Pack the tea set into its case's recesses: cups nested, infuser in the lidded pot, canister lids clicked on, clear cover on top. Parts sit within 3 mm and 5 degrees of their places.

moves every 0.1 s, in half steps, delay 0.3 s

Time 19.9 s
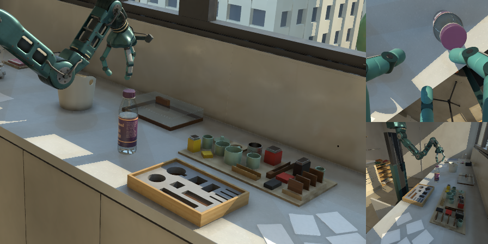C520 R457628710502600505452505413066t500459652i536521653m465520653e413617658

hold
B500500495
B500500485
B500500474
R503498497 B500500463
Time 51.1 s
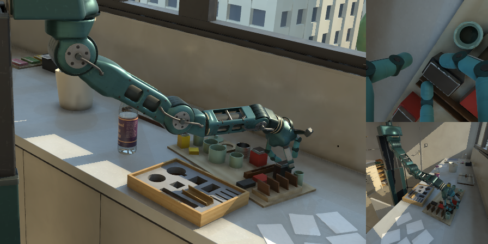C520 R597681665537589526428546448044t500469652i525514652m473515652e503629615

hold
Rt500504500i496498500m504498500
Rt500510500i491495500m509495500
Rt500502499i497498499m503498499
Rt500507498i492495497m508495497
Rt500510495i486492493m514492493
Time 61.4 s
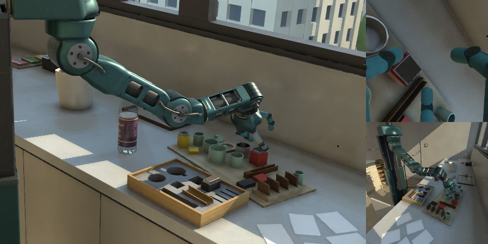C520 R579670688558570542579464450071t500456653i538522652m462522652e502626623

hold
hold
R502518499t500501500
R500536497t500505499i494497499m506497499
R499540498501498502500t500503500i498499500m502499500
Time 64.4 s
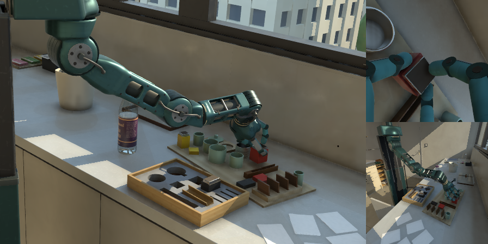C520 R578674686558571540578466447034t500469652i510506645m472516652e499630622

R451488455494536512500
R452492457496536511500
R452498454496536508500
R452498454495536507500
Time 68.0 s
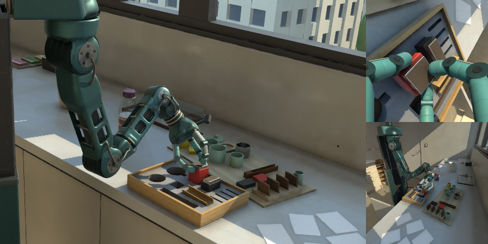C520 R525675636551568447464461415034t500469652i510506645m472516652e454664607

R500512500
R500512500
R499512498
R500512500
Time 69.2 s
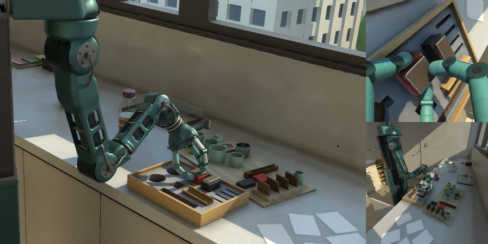C520 R525680635551570450464465414034t500469652i510506645m472516652e452665604

hold
Rt500490500i508505504m494504500
Rt500491500
Rt500491500i509505504
Rt500490500i507504503m493504500
Rt500496501i505503503m495503501
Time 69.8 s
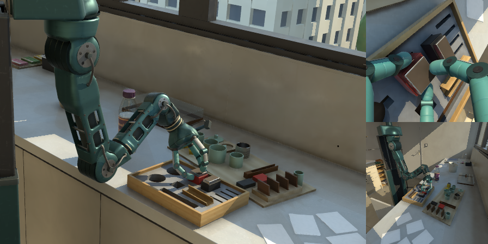C520 R525680635551570450464465414039t500466652i513508647m471517651e452665604

Rm497502501
Rt500502501i503502502
Rt500502500
Rt500501500
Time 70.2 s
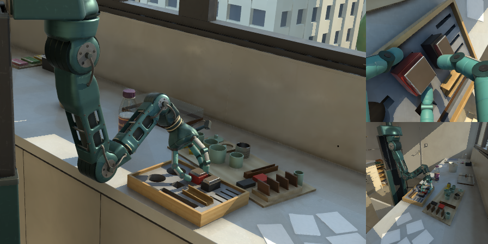C520 R525680635551570450464465414058t500456653i522513651m463521652e452665604

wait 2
Ri512507500m501500500
R500498500
R500496500
R500492500i505503500
R500474500
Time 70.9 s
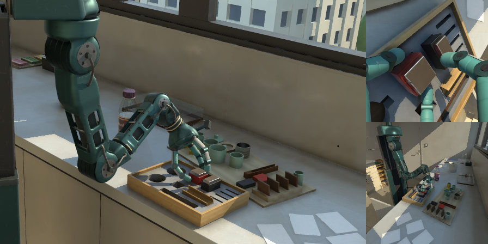C520 R525680635551570450464465414064t500458653i531518653m463521652e452665604

R498452504500498500500
R496440524501494507500
R494444546501490517500
R493464568505484525500
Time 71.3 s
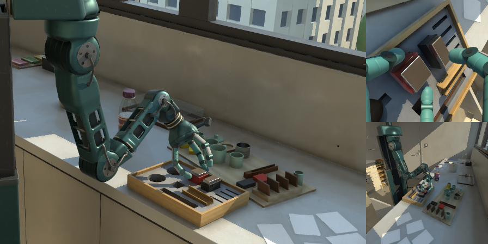C520 R525675635551570450464465413067t500458653i536521653m464521652e453664606

R490486580504480527500
R488500587506480529500
R488502590507480531500
R488502590508478529500
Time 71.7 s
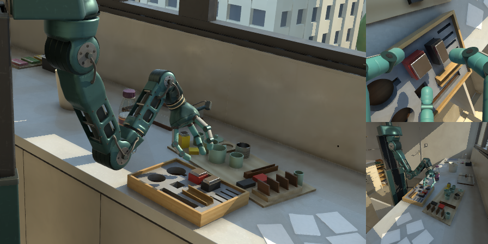C520 R523667648545579457479463410067t500458653i536521653m464521652e462658618

R488502590510478528500
R488502593514478527500
R489502594514478527500
R489502597516478526500
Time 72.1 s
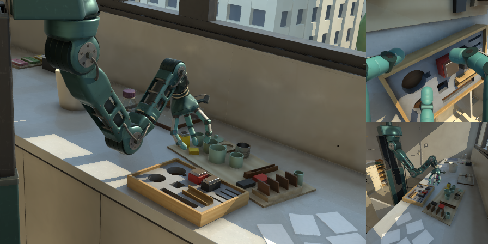C520 R520668667533589467501465406067t500458653i536521653m464521652e469650628

R487502598516478526500
R488502600517478525500
R488502600519478523500
R489502594521480522500
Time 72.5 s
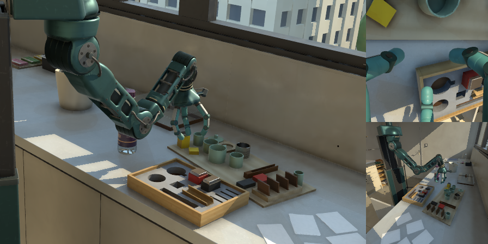C520 R517669688519596481522477405067t500458653i536521653m464521652e475641637

R490502586519482520500
R493502568517488515500
R495502548512492508500
R497502525507496505500
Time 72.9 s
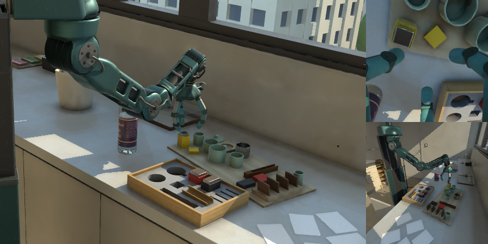C520 R514669706506600493537491407067t500458653i536521653m464521652e479632643

hold
hold
hold
R502528499502494499500t500504500i497499500m502499500
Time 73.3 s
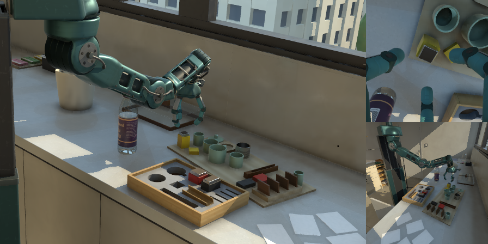C520 R513669715500600499542500409067t500458653i536521653m464521652e482624647

R503554497502490499500t500506500i496497500m504497500
R503562497500490500500
R503550500t500505500i495497500m504497500
R500536500t500501500i499500500m501499500
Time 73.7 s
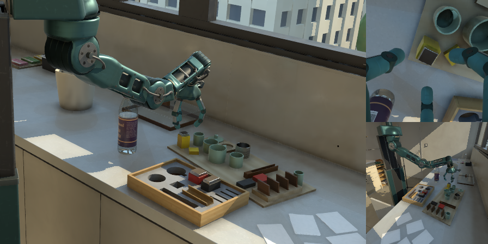C520 R513675715500600500545500411063t500461653i534520653m465520653e482625647

R500522500t500506498i494497498m506497498
R500510500t500501500i499499500m502499500
Rt500504499i496497499m504498499
Rt500507498i491495498m508495498
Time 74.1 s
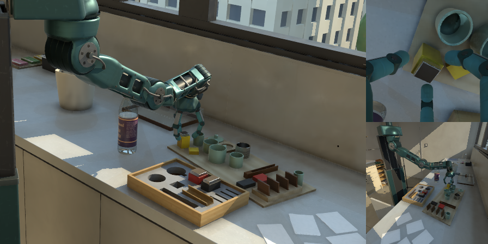C520 R514683715500600500547500412054t500465653i530518652m469518652e482625647

Rt500499500i501500500m500500501
Rt500501501i500500501m500500501
Rt500504502
Rt500505501
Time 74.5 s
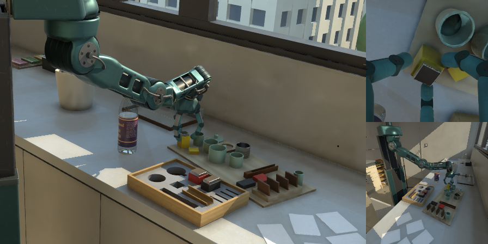C520 R514683715500600500547500412041t500471651i524514651m475515651e482624647

Rt500504498i494496498m507496498
Rt500502500i498499500m502499500
Rt500505500i496498500m506497500
Rt500503501i502501501m498501501
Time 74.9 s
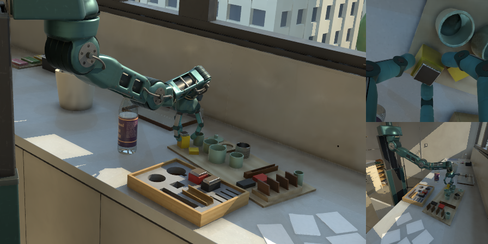C520 R514683715500600500547500412043t500474653i527515652m473516652e482625647

Rt500501500i499500500m501500500
Rt500505497i491495496m508495496
Rt500512495i483490493m517490493
Rt500515494i480488491m520488491
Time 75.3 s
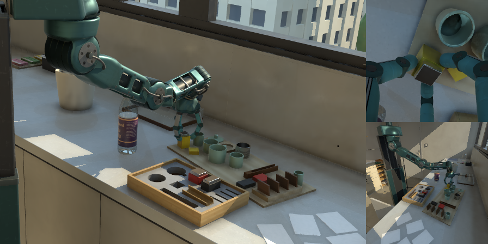C520 R514683715500600500547500412037t500477653i525514653m475514653e482625647

Rt500514494
Rt500512495
Ri481489491
Rt500510495
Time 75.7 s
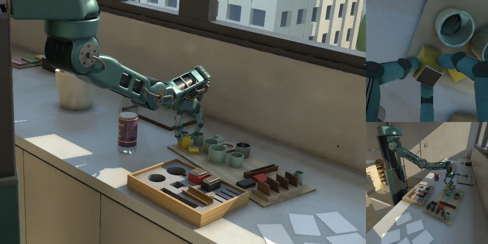C520 R514683715500600500547500412031t500481651i522513652m477513652e482625647

R500496497
R499478493500502500500
R499458480500506500500
R497456456500516500500
R496466429500524500500
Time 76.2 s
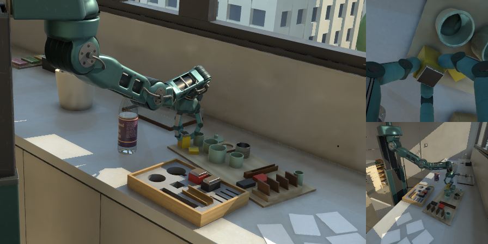C520 R514683715500600500547500412031t500481651i522513652m477513652e482625646

R493476410498530501500
R494480401498534501500t500509496i480490491m520490491
R495484399498538501500i480490491m520490491
R495486399498538501500i480490491m520490491
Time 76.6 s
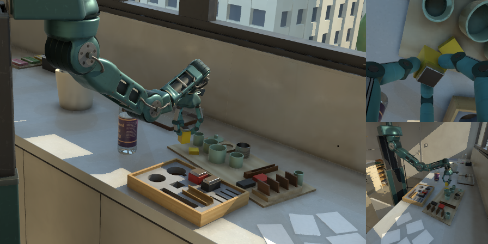C520 R513675704500600501536501407031t500482651i522513652m477513652e479638637

R493488403498538501500i480490491m520490491
R495490406497538503500i480490491m520490491
R497490407496536501500i480490491m520490491
R496492410497536500500i480491490m520491490
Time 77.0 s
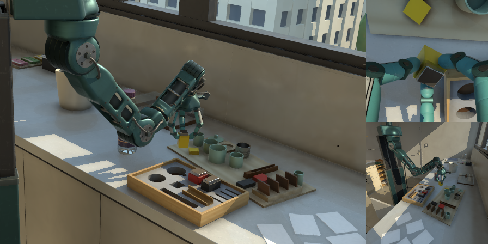C520 R512671683500600501510501400030t500481651i522513652m477513652e474650624

R496494413498538501500i480491490m520491490
R494494414498538501500i480491490m520491490
R494494417497536500500i480491490m520491490
R497494420497536500500i479491490m520491490
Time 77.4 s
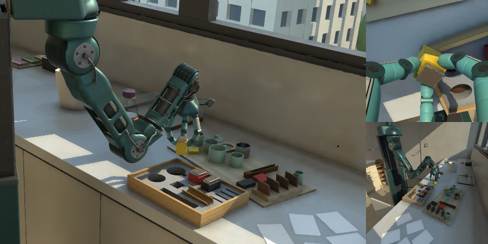C520 R511669664500600500483500401030t500481651i522513652m477513652e470656614

R496496423498536501500i479491490m520491490
R496500426498536501500i479491490m520491490
R496510429497536500500i479491490m521491490
R496524431497536500500i479491490m521491490
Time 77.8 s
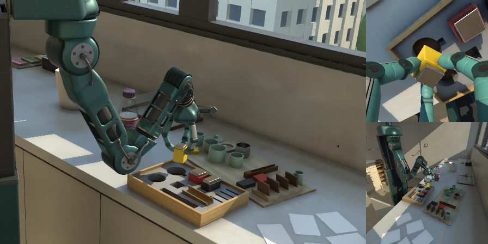C520 R510668646500600500457500410030t500481651i522513652m478513652e466660606

R497532443498530501500i479491490m521491490
R499530457498522501500i479492490m521492490
R500520474499512498500i479492490m521492490
Ri479492490m521492490
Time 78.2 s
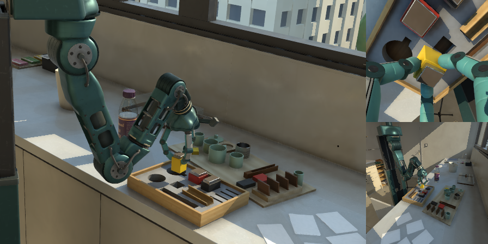C520 R509670633499600499438499422030t500481651i522513652m478513652e461663600

Ri479492490m521492490
R500500503498500501500t500508496i479492490m521492490
Ri479492490m521492490
R500500500500500500500i478492490m521492490
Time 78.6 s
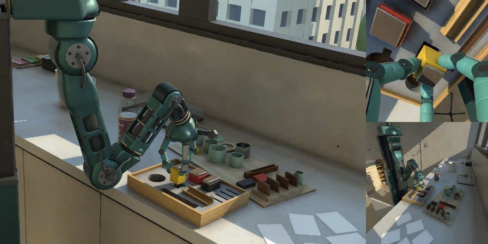C520 R509674627499600499430499429030t500481651i522513652m478513652e456665596

R500500497507500499500i478492490m521492490
R501504494514500499500i478492490m521492491
R501506492518500500500i478492490m521492491
R501506492520500502500t500508497i478493490m521492490
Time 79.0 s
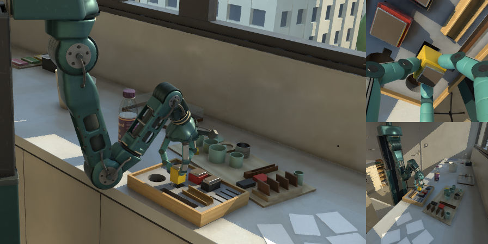C520 R509675627499600499430499429031t500481651i522513652m478513652e456665596

R501508494516500500500i478492490m522492490
R499510498i478492490m522492490
R499508498i478493490m522492490
R501506494i478493490m522492490
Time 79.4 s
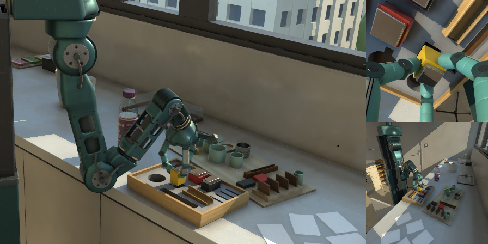C520 R509675626499599511429507429031t500481651i522513652m477513652e453666593

R500504497493500501500i478493490m522493490
R501504504484500500500i478493490m522493490
R500506510480500501500i478493490m522493490
R500508510482500500500i478493489m521493490
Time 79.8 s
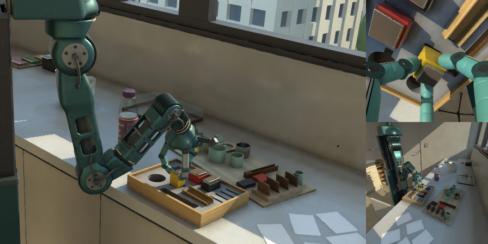C520 R509677625499599513429509430031t500481651i522513652m478513652e451666591

R499510508486500499500i478493489m522493490
R498510504i478493490m522493490
R500510500i478493490m521493490
R500512500i478493490m521493490
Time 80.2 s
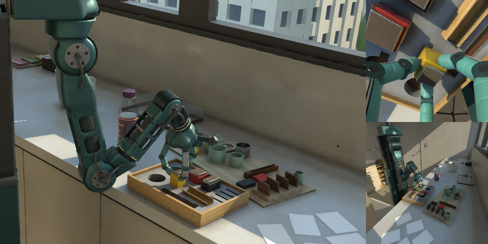C520 R509679627499600501430500429031t500481651i522513652m477513652e453666594

R500512500t500507497i478493490m521493490
R500512500i478493490m522493490
R501510502i478493490m522493490
R501510502i478493490m522493490
